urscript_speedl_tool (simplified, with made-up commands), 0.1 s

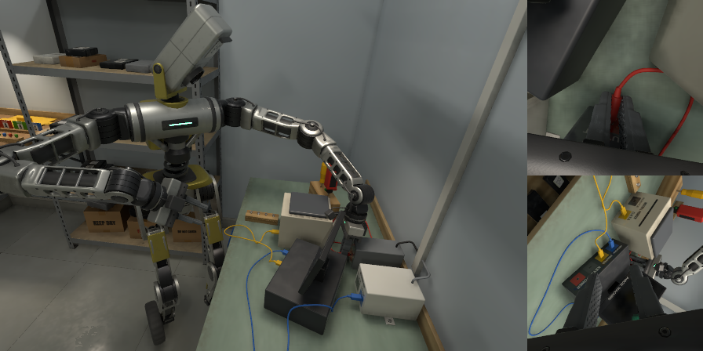R -147 458 624, 68 61 40, 25 -71 66, 33. L 303 656 720, -11 98 -14, 10 15 98, 10. Base. Camera 697, 3 47 88, 100 -5 0

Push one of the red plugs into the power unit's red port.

right: speedl(in_tool([0.000, 0.000, 0.000, 0.00, 0.00, 0.00]), a=5)
right: rq_move(179)
left: speedl(in_tool([-0.027, 0.006, -0.008, 0.02, -0.04, -0.01]), a=5)
left: rq_move(255)
set_base([0.000, 0.000, 0.00])
